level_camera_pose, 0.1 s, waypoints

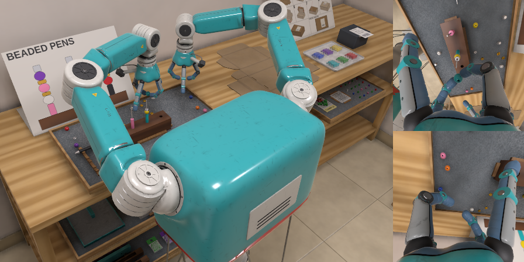R -5 783 1220, 0 100 0, -100 0 0, 24, tips 0 -19 111, 92 0 112, 0 19 111, -96 0 109. L -122 749 1056, 1 100 0, -92 1 38, 12, tips 0 13 111, 86 0 116, 0 -13 111, -86 0 116. Base. Camera 930, 4 65 76, 100 -6 0
R499696555500600500400500500024t500500500i500500500m500500500r500500500 L470687514501600500408501538012t500500500i500500500m500500500r500500500 B500500500

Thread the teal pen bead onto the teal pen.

Rt500500499i504500496r499500500 L469688512501600500407501537000t500498499m500504498
